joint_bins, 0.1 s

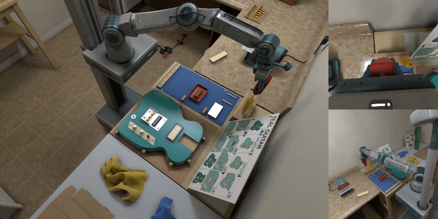R joints -31 68 -55 39 50 68 -1, 809 188 213, 33 0 -94, 1 -100 0, 42. Torso joints 608. Base. Camera 747 -555 988, -28 41 -87, 82 58 1

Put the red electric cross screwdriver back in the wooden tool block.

125 128 130 136 128 122 125 74 128 128 128 128
